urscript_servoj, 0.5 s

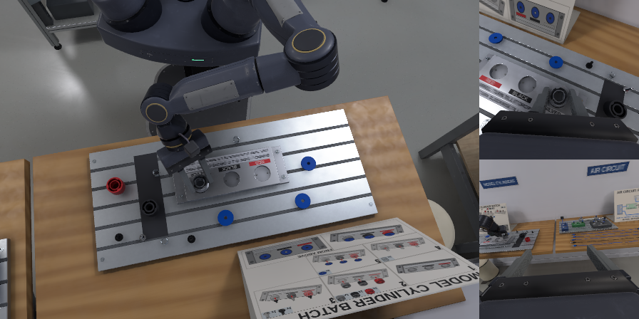R joints 91 1 -4 108 63 97 47, 237 -498 274, 91 30 -30, 31 -95 -2, 110. L joints 14 66 54 102 70 -89 119, 547 117 53, 50 38 -78, 61 -80 0, 39. Torso joints 535. Base. Camera 759 202 876, -32 1 -95, -10 99 4
servoj([1.5912, 0.0140, -0.0693, 1.8820, 1.1069, 1.6981, 0.8143]) # right
rq_move(0) # right
servoj([0.2522, 1.1479, 0.9502, 1.7791, 1.2180, -1.5567, 2.0703]) # left
rq_move(165) # left
set_torso([0.535])
set_base([0.000, 0.000, 0.0000])

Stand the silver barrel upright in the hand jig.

servoj([0.2720, 1.1487, 0.9385, 1.8106, 1.1845, -1.5148, 2.0441]) # left
rq_move(254) # left
set_base([0.000, 0.000, 0.0001])
